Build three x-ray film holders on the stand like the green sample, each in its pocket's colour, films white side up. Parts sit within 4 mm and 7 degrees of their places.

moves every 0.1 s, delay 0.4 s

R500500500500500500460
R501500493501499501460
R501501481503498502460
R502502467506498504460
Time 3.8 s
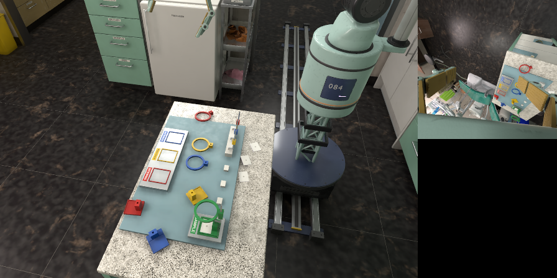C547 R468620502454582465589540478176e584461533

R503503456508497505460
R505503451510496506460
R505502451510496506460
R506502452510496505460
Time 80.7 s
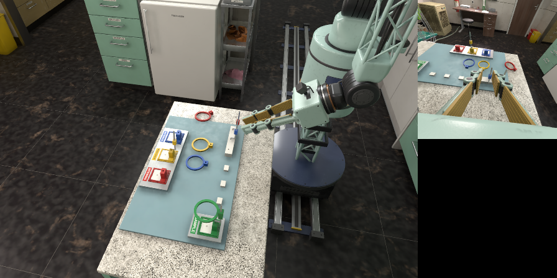C547 R534668423418555516520501598031e606504418

hold
R500500500
R499501500
R495506501
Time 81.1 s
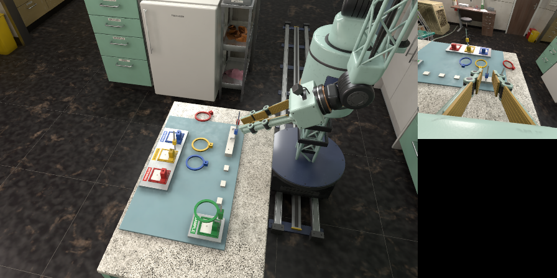C547 R532671425419556518521500598031e604506417

R490512502
R486516503
R486516503
R489512502
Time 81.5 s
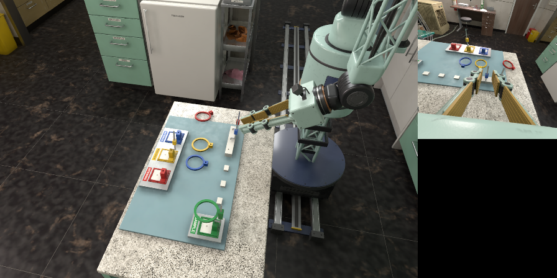C547 R532671425419556518521500598031e604506417

R494507501
R498503501
hold
hold
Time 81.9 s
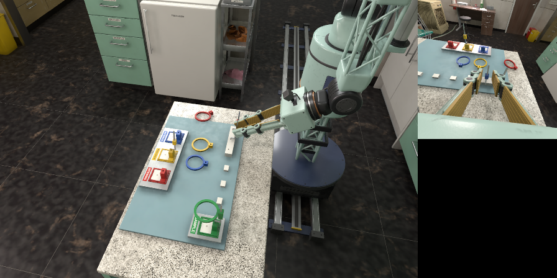C547 R527678427419556518522500598031e598512415

R500500500500500500469
hold
hold
hold
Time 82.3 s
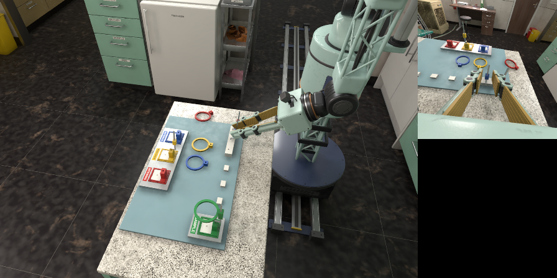C547 R526679427419556518521500598031e595514414

hold
hold
hold
hold
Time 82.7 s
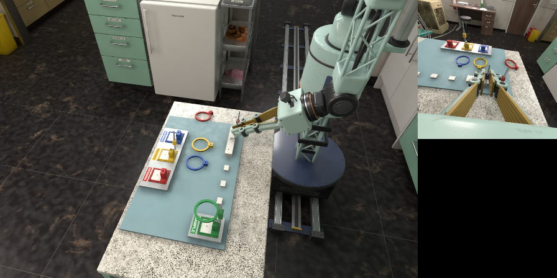C547 R525679427419556518521500598011e595514414

R501489500
R499478500
R490472500
R477474500
R463477501500500499500
R454479502499499499500
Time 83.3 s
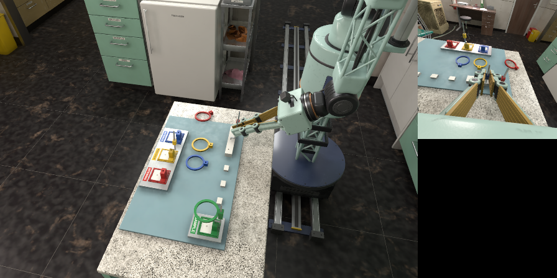C547 R525678427419555518521500598011e596513415

R448483502499499499500
R448487501499499499500
R449490501
R452494502499499500500
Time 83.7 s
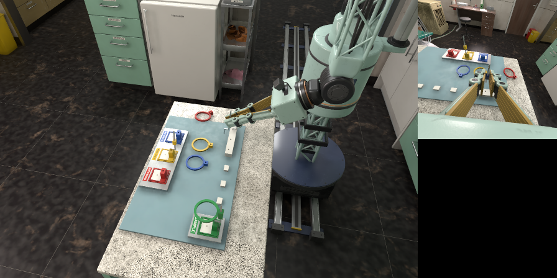C547 R517667427420557518522499598011e593502427

R458498501
R464502501
R475509501499499501500
R484513500
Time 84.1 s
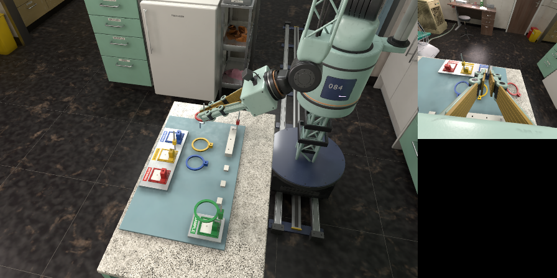C547 R495661428422559518522499598011e581497439

R493512500
R499509500
hold
R501501500500500499500
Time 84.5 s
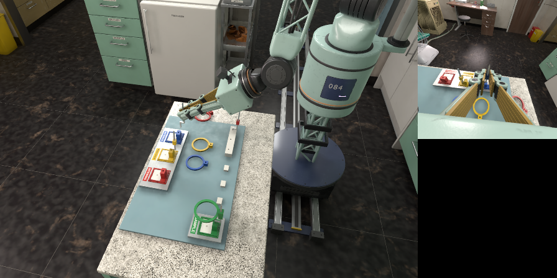C547 R479661429422560518522500598011e571500444

hold
hold
R500502499
R500504500
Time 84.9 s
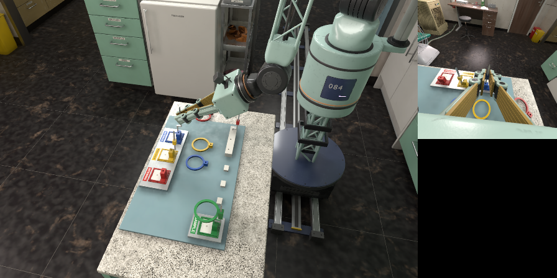C547 R477665429421559517521500598011e569503442

R500506500
R500506500
R500506500
R501506500
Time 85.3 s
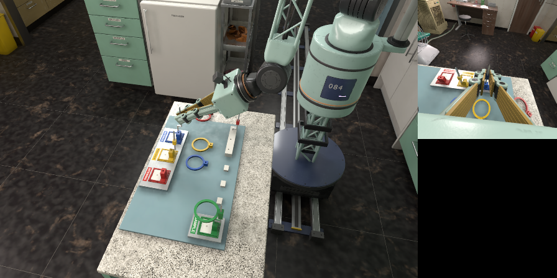C547 R477665429422560517521500598011e568503443

hold
R500501500
hold
hold
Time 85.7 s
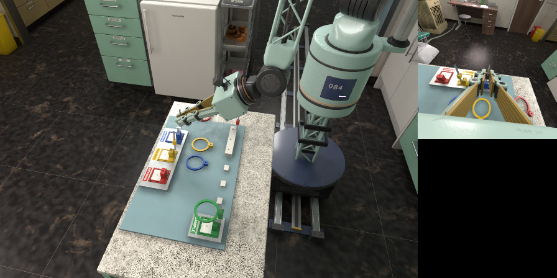C547 R477668429422560517521500598011e567505441

R499503500
R499507500
R499507500
R499504500
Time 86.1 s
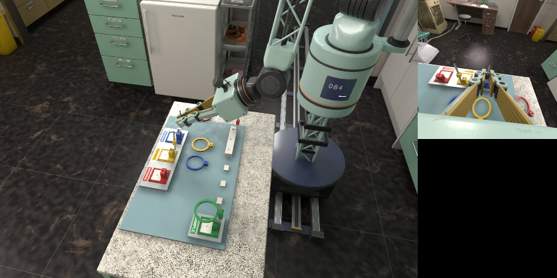C547 R477669429422560517521500598011e567505441

hold
R499501500500500500517
hold
hold
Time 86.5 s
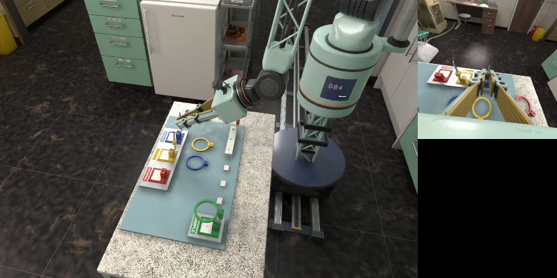C547 R477671429422560517521500598011e566507440

hold
hold
hold
hold
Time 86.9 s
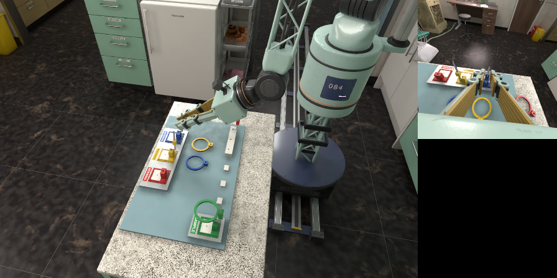C547 R477671429422560517521500598024e566507440

hold
hold
R508492499
R518484497
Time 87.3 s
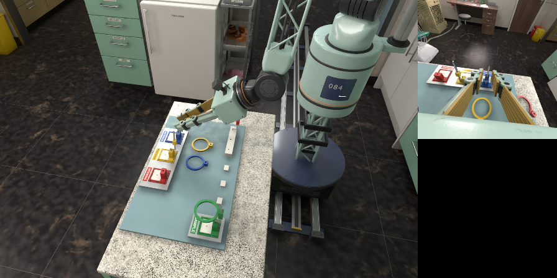C547 R477671429422560517521500598028e566507440

R532480497
R541483500500500501503
R548486501
R553489503501501501500
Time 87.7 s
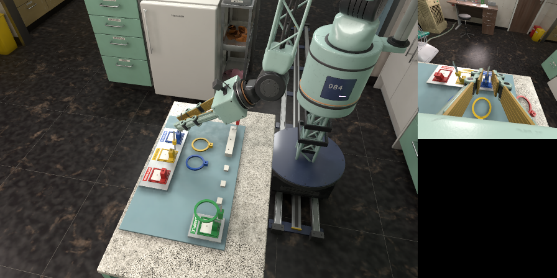C547 R478670429422560517521500598028e567507440

R553492504502501501500
R554493504502501501500
R554493504501502501500
R555494505501502501500
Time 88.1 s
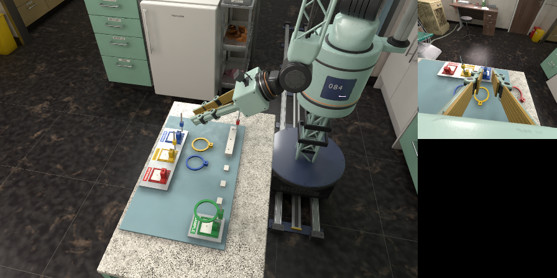C547 R494662428421559515520501598031e579498439

R554496505502502501500
R552497506502501501500
R548498506
R543499506501502500500
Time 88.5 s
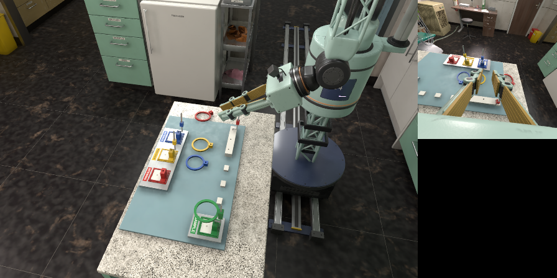C547 R517659429419557516520501598031e595494434

R536501505501502500500
R528502504
R517505504
R506508505
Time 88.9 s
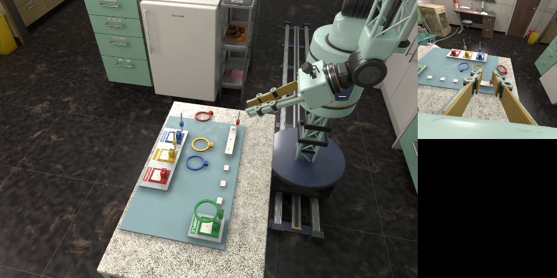C547 R539657431418555516519501598031e612493428

R490514506501501500500
R477518506
R471521506
R472520507
